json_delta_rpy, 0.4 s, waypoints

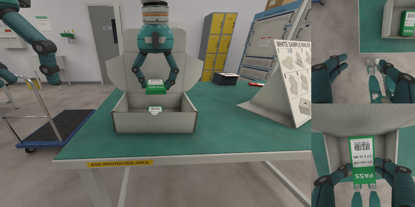R 534 0 143, 13 0 -99, 0 -100 0, 51, tips 0 -34 145, 12 33 146, -12 34 146. L 399 227 193, 13 -1 -99, -2 -100 1, 74, tips 0 46 146, 12 -45 146, -12 -45 146. Base. Head 0 26. Camera 199 1 237, 90 0 -44, 0 -100 0

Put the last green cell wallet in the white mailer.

{"right": {"position": {"x": 5.6, "y": 2.7, "z": -8.5}, "rotation": {"roll": 0.2, "pitch": -0.5, "yaw": 0.1}, "grip": 0.28, "thumb": {"thumb_x": 0.0, "thumb_y": 16.8, "thumb_z": -4.0}, "index": {"index_x": 0.0, "index_y": -13.7, "index_z": -2.9}, "middle": {"middle_x": 0.0, "middle_y": -13.5, "middle_z": -2.2}}, "left": {"position": {"x": 0.1, "y": -0.8, "z": 0.3}, "thumb": {"thumb_x": 0.0, "thumb_y": 0.3, "thumb_z": 0.0}, "index": {"index_x": 0.0, "index_y": 0.2, "index_z": -0.1}, "middle": {"middle_x": 0.0, "middle_y": -0.3, "middle_z": 0.0}}, "base": {"forward": 0.0, "left": -0.1, "turn_left": 0.0}}
